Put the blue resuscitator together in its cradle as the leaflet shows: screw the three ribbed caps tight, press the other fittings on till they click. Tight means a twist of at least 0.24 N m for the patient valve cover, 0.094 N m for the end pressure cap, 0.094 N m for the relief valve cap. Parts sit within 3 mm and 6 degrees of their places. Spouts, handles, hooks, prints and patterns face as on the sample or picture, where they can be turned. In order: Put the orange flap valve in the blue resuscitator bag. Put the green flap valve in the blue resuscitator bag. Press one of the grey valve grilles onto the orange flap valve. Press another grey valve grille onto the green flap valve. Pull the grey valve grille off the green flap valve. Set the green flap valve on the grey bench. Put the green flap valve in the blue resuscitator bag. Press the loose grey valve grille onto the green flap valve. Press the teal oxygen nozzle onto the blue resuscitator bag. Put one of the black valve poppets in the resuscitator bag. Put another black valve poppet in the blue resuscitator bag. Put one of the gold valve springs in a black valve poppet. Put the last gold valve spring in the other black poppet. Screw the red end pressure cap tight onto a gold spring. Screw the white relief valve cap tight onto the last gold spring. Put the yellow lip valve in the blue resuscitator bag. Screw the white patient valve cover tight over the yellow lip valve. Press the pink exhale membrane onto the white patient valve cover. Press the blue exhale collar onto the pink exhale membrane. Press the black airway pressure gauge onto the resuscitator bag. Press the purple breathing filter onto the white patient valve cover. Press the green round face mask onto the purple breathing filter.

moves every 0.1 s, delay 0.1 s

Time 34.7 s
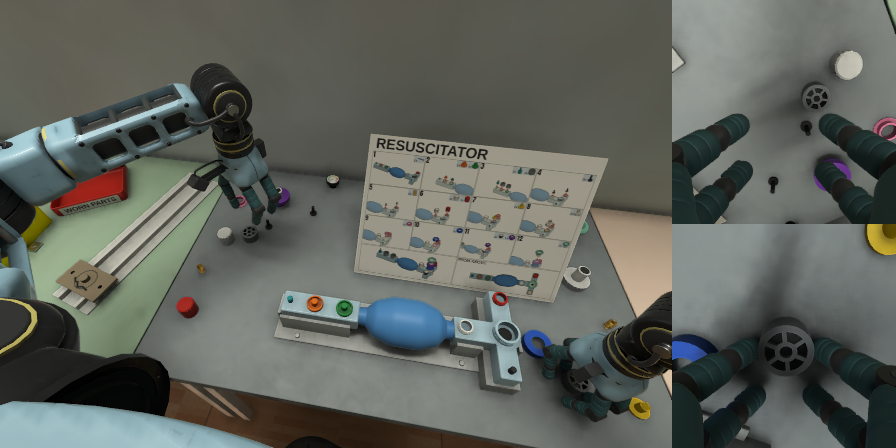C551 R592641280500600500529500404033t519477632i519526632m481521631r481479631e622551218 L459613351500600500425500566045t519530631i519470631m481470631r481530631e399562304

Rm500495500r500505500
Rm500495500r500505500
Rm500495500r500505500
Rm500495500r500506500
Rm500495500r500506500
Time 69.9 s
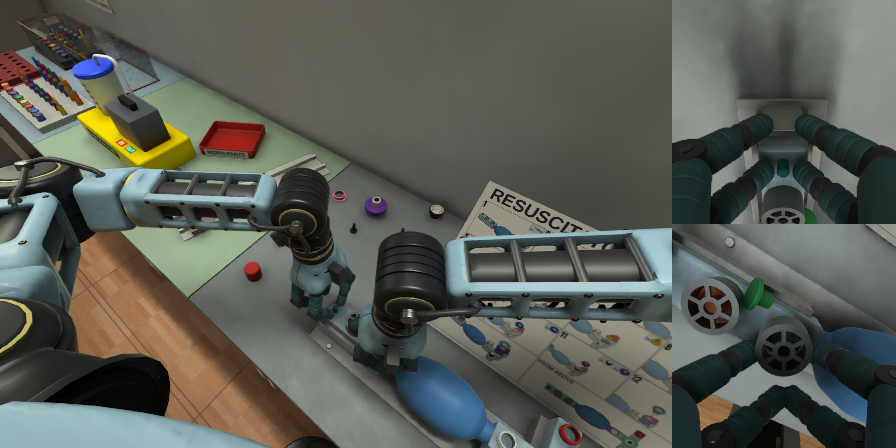C551 R516623286500600500599500484028t518478630i519522630m481505630r481496630e587546267 L495626309512599491564499577013t518514631i519485631m481486631r481514631e412570312

Rt500515496i500476491m500478487r500522487
R500497500t500514496i500477491m500479488
R501498500r500522487
Lr500502501
hold
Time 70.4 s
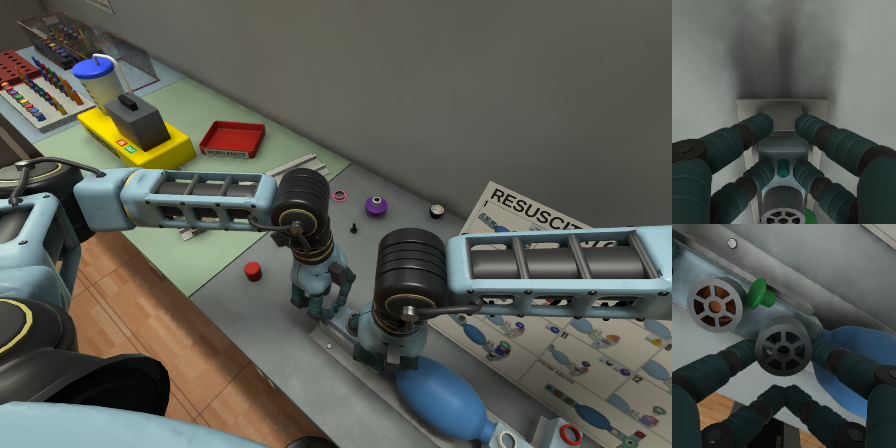C551 R516621286500600500599500484029t518477630i519522631m481505630r481495631e588545267 L495626309512599491564499577013t518514631i519485631m481486631r481514631e412570312

hold
R501493499 L501506499m500499502
R502485499 L501503499
R507473498 L501500499
R515466496e517481487 L501497499
R532470492t500516495i500474489m500476486r500524485e530483477 L501491499r500502501
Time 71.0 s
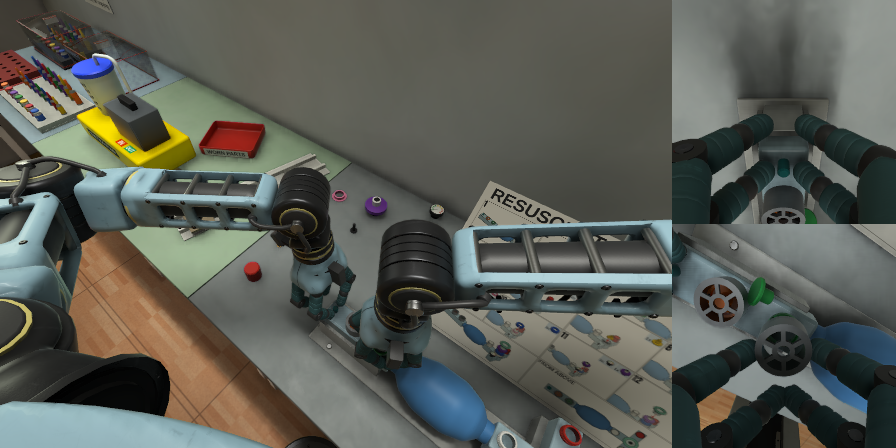C551 R517617286500600500599500484029t518477630i519522631m481505630r481495631e589543266 L495626309512599490564500577013t518514631i519485631m481486631r481515631e412570312

R547479488t500520493i500469486m500472482r500528481e540487467 L501484498m500499501r500500501
R558488485t500523491i500465482m500468477r500532476e547493458 L502474497501506500500m500500499r500499499
R562492484t500526489i500461478m500465473r500535472 L506469496501514500500t500503500i500497500m500498499r500501499
R563494484t500529487i500457474m500462468r500538467 L511475493501529500500
R563494484t500531484i500454469m500460463r500541462 L516485491501542499500i500498500m500498499
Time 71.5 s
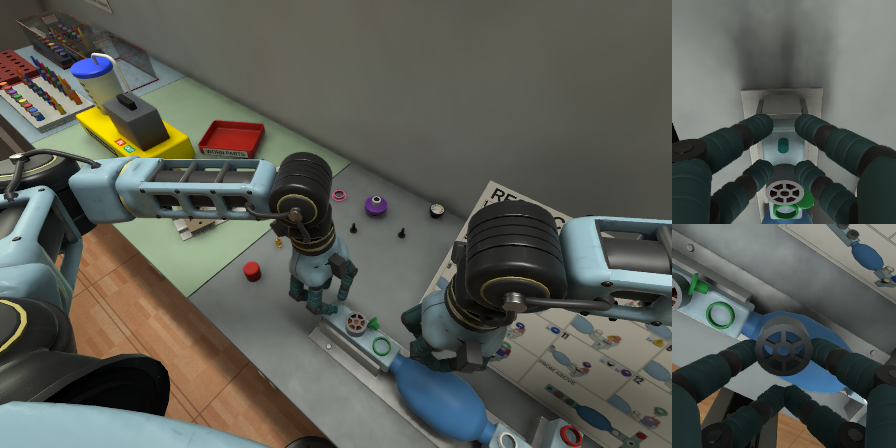C551 R535608282499600501599501484028t518478630i519522631m481505630r481495630e605538251 L495619308511599491568499573014t518515631i519485631m481485632r481515631e413568313

R563495484 L518494489500552498500
R562495484 L519498489499555497500
R559495485t501530485 L519498489499555496500
R554495486 L519498489498555496500e529501510
R542496489 L519498488498555495500e529500509
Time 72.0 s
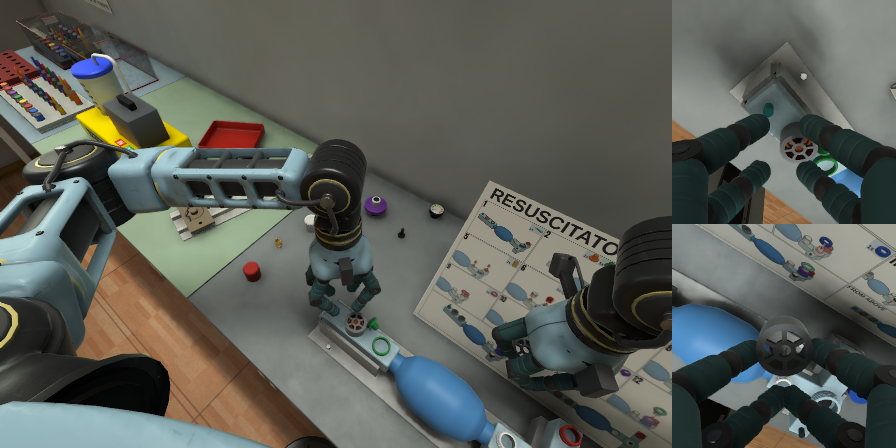C551 R561605276499600501599501484027t518479630i519522631m481505630r481496630e619540226 L502615304505599485599497512018t518517631i519483631m481483631r481517631e424569318

R530498492 L519498489497555494500e529499508
R516499495 L519498489496555493500
R507500498t500528487i499456472m500462467r500539466 L518498489495555493500
Rt500522491i499463479m500468475r500533474 L518498489494554492500
Rt500516494i499470486m500474483r500526482 L519498489494554491500
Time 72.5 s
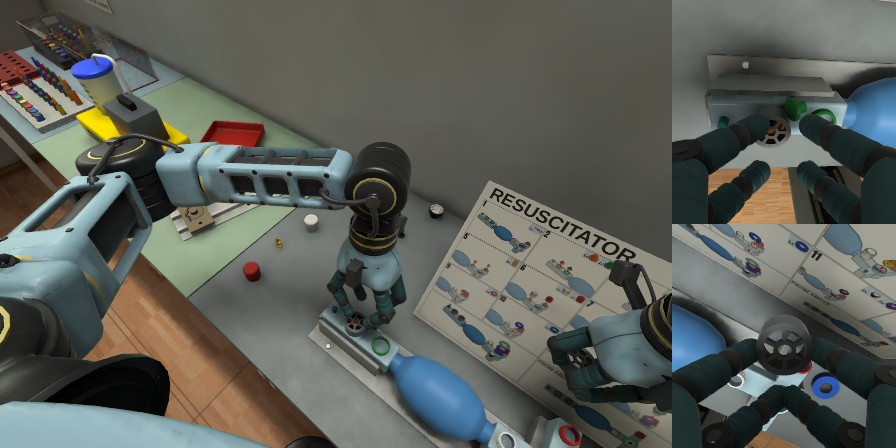C551 R574604273499600500599501484027t519479630i519522631m481505630r481496630e622543214 L510614300498598479576488436018t518517631i519483631m481483631r481517631e436569321

Rt500513496i499476490m500479487r500522487 L519498489493554490500
L519497489492554490500
L518497489491554489500
L517499489491552489500
L513507492492547489500
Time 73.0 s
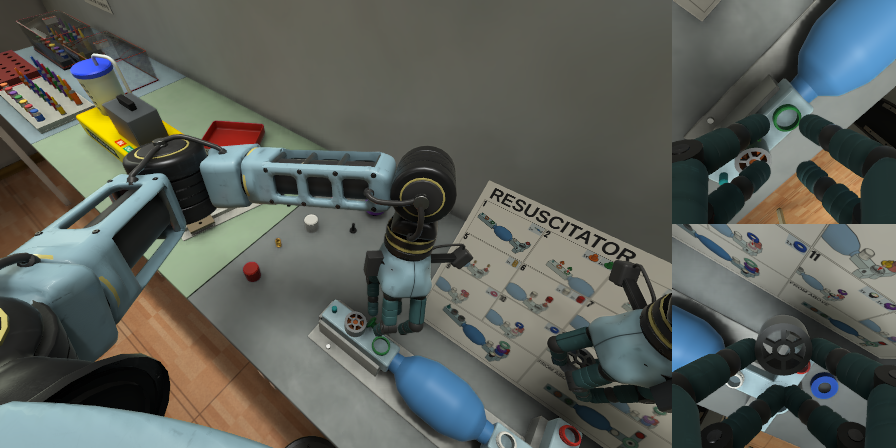C551 R574604273499600500599501484029t519478630i519522631m481505630r481495631e622543214 L519613295491596472506473404018t518517631i519483631m481483631r481517631e448570322

L509515496493538490500
L502520500495525494500
L498520502
L496514502
L497507501500500499500
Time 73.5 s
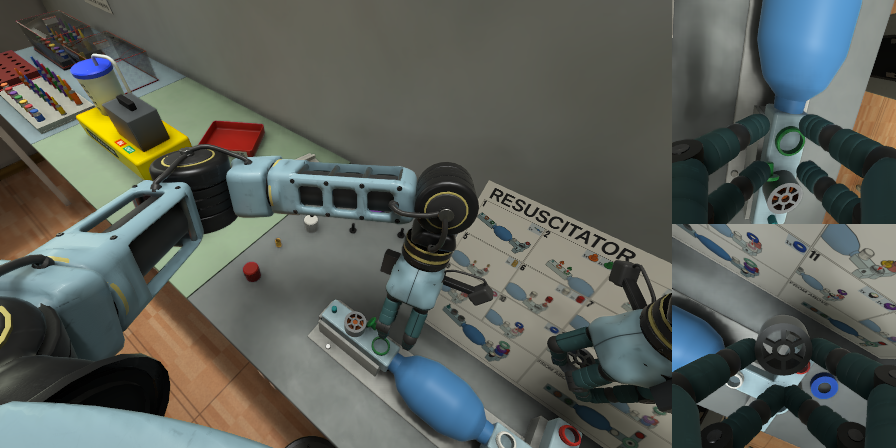C551 R574604273499600500599501484029t519478630i519522631m481505630r481495631e622543214 L522618294487594469455466417018t518517631i519483631m481483631r481517631e454573320

hold
hold
hold
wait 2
R497499500 L498499500
hold
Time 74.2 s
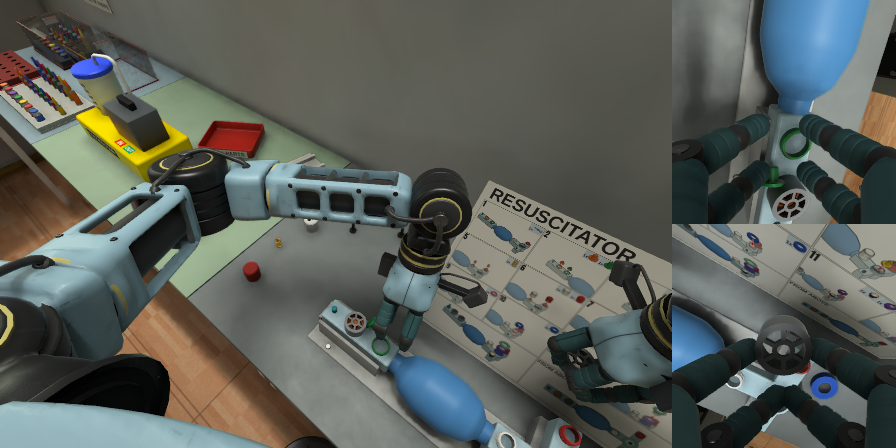C551 R574604273499600500599501484029t519478630i519522631m481505630r481495631e622543214 L522620294487594469455466417018t518517631i519483631m481483631r481517631e453573320

hold
L498500499
hold
hold
L497504502500499500500
R499500499 L494508504
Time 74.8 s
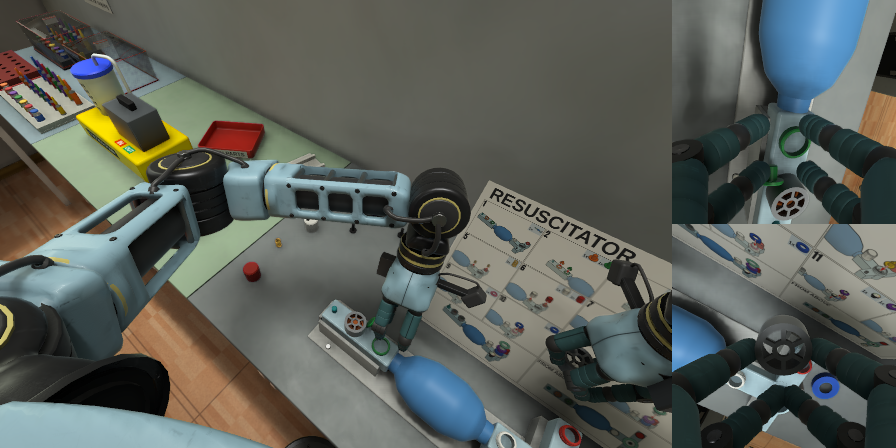C551 R573604273499600500599501484029t519478630i519522631m481505630r481495631e622543214 L521620294487594469455466417018t518517631i519483631m481483631r481517631e452573320

L493512505500498500500
L493513504
L494511503
L495509502t500495500i500505500m500505500r500495500
hold
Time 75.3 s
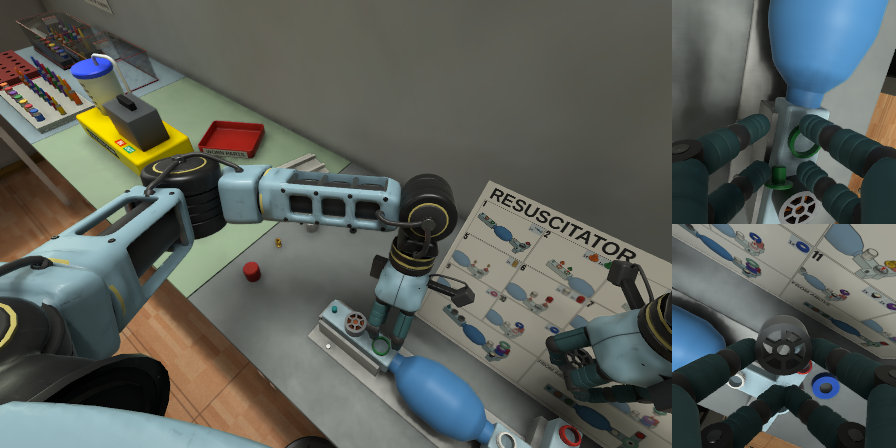C551 R573604273499600500599501484029t519478630i519522631m481505630r481495631e622543214 L519625296488594468457466416018t518517631i519483631m481483631r481517631e450575320

L498503500t500495500i500505500r500495500
Lt500495500i500505500m500505500r500495500
Lt500495500i500505500m500505500r500495500
Lt500495500i500505500m500499500r500500499
Lt500495500i500505500m500499500r500500499
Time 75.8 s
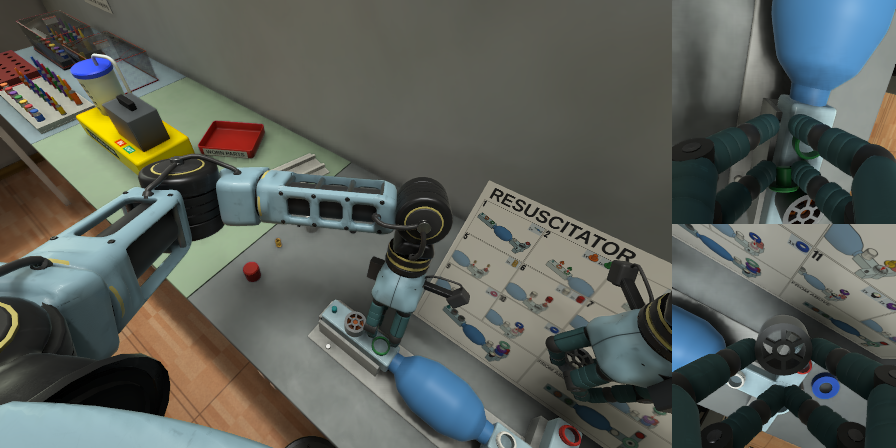C551 R573604273499600500599501484029t519478630i519522631m481505630r481495631e622543214 L519626296488594468457466416003t519509631i519490631m481488631r481512632e449575320

Lt500499500i500501500m500503499r500496499
Lt500497498i500505497m500509497r500491497
Lt500496497i500507496m500511496r500489496
hold
Lt500499499i500503499m500506498r500494498
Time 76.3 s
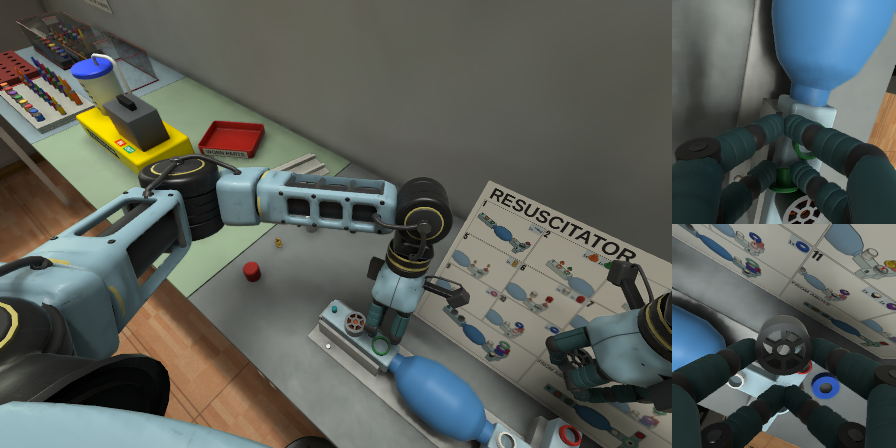C551 R573604273499600500599501484029t519478630i519522631m481505630r481495631e622543214 L519626296488594468457466416000t519507630i519494630m481488631r481511631e449575320

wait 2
L502493498
Ri501475489 L505485497
Ri501475489 L508479504502497497500r500493498
Ri501476489 L509479515504494495500
Ri501476490 L509485527507491491500
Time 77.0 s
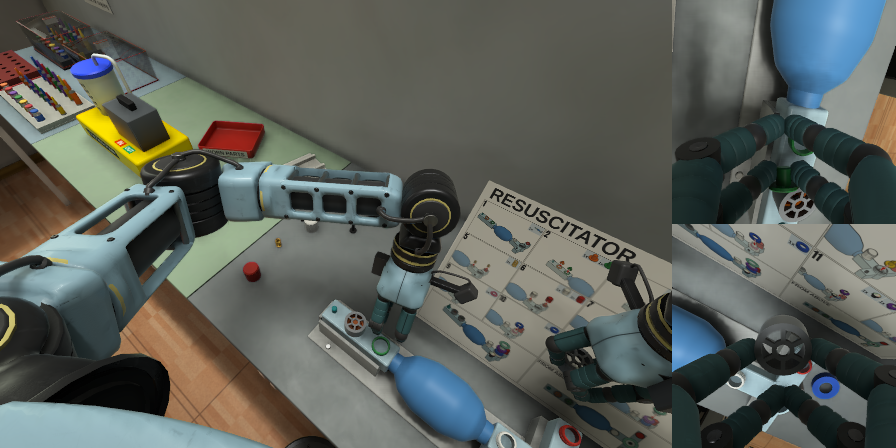C551 R573604273499600500599501484029t519477630i519522630m481505630r481495631e622543214 L521622297490595469458468415000t519507630i519493630m481488631r481511631e450574320

L507492536508489490500
Ri501476490 L505497540508487488500
Ri501476490 L504499542508487488500
Ri501476490 L504500542508487487500
Ri501476490 L505500542508487487500
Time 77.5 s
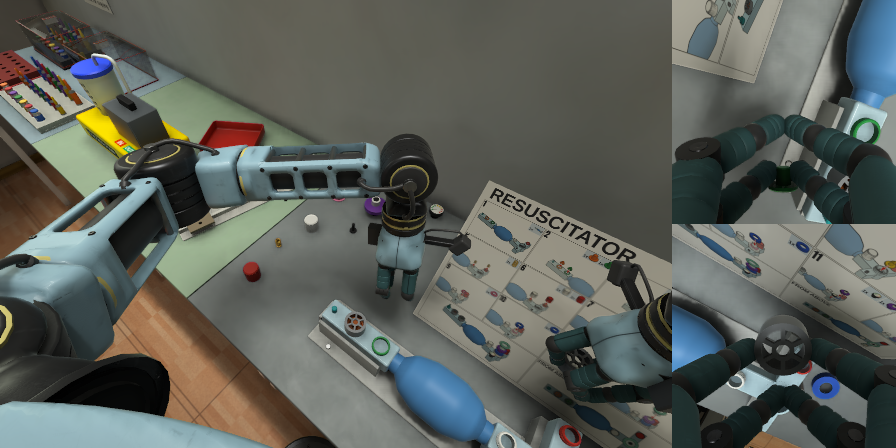C551 R573604273499600500599501484029t519477630i519522630m481505630r481495631e622543214 L524619312509597479469483406000t519507630i519493630m481488631r481511632e444571321

Ri501476490 L505500541507487487500
Ri502476490 L505500541506487486500
Rt499514496i502476490 L505500540506487484500
Ri502476490 L505502537505488482500
Ri502476490 L504506527503490478500
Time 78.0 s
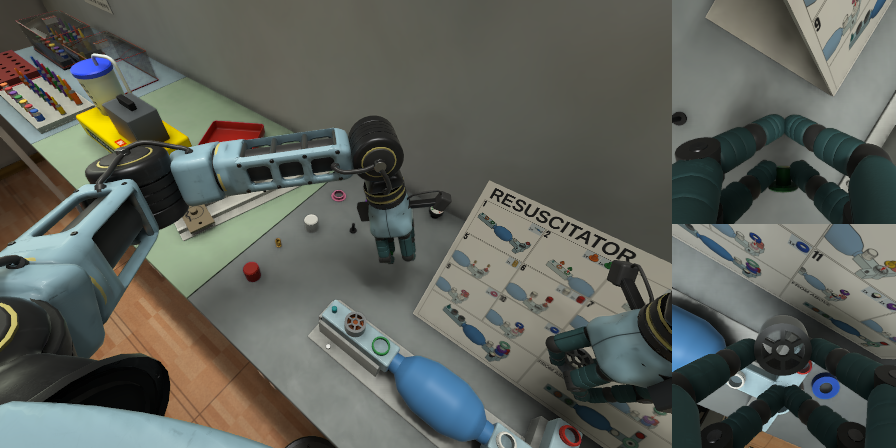C551 R573604273499600500599501484029t518477630i519522630m481505630r481495631e622543214 L527619331531595492486496401000t519507630i519493630m481488631r481511632e436572320

Ri502476490 L503511516502492474500
Ri502476490 L503514506501494471500
Ri502476490 L502515501500496470500
Ri501476490 L502515499499497470500
Ri501476490 L503516498499497470500
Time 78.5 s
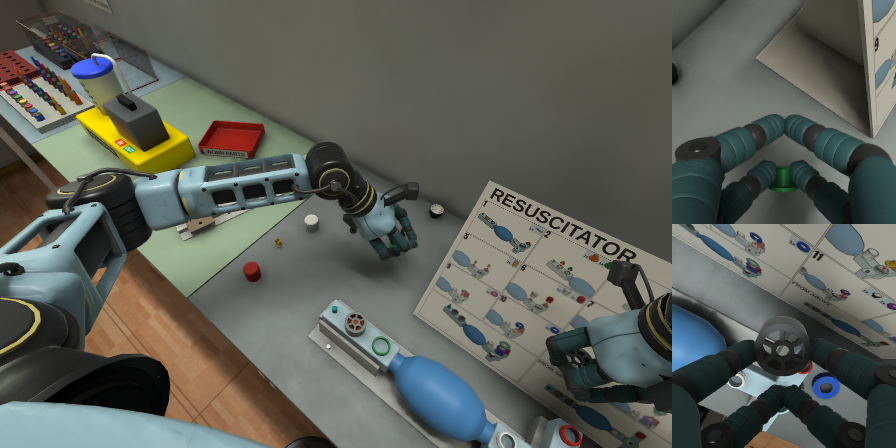C551 R573604273499600500599501484029t518477630i519522630m481505630r481495631e622543214 L530623337565576498496501400000t519507630i519493630m481488631r481511632e423578314

Ri501476490 L503516498499497470500
L503516499499497471500
L502517499499497474500
L501518500499497477500
L500518499499498483500
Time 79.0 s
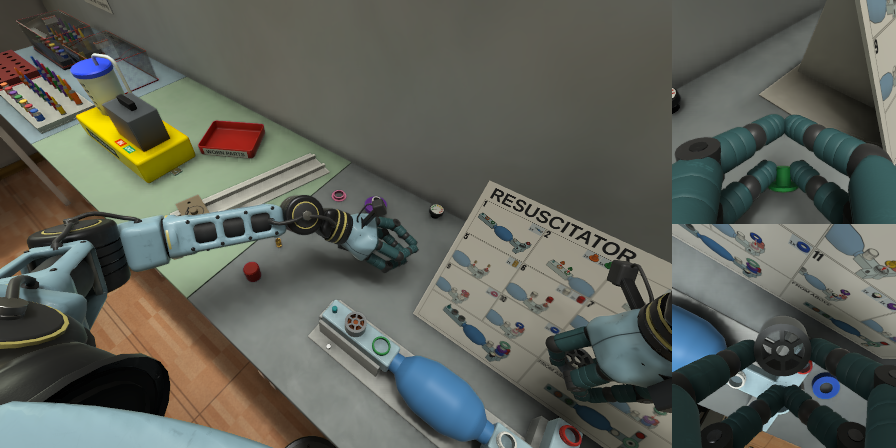C551 R573604273499600500599501484029t518477630i519522630m481505630r481495631e622543214 L532629337590544500500500400000t519507630i519494630m481488631r481511632e416588304

L499515499500499488500
L499509499
hold
hold
L500500499
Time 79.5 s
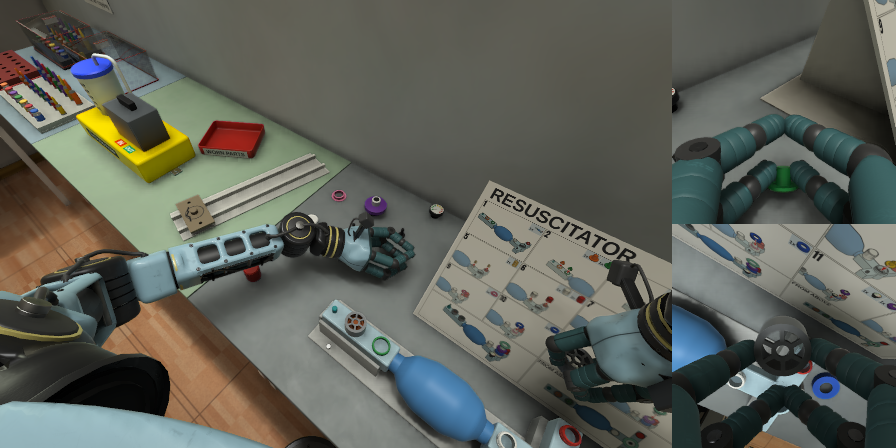C551 R573604273499600500599501484029t518477630i519522630m481505630r481495631e622543214 L532634337595531501501500400000t519507630i519494630m481488631r481511632e418598296

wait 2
L500501499
L500503499
L500505499
L500506499
L499504499
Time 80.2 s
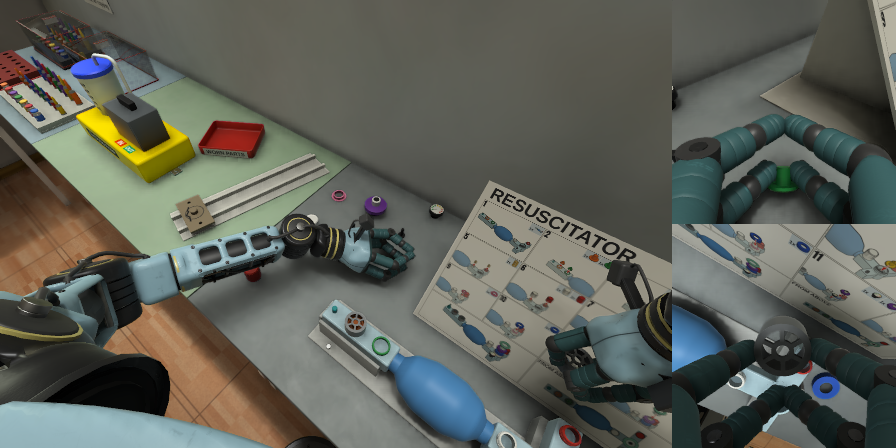C551 R573604273499600500599501484029t518477630i519522630m481505630r481495631e622543214 L532635337595531501501500400000t519507630i519494630m481488631r481511632e418599296

L497502499
L496501499e500504495
L495500499e500506493
L496500499e500505494
L496501499e499502496
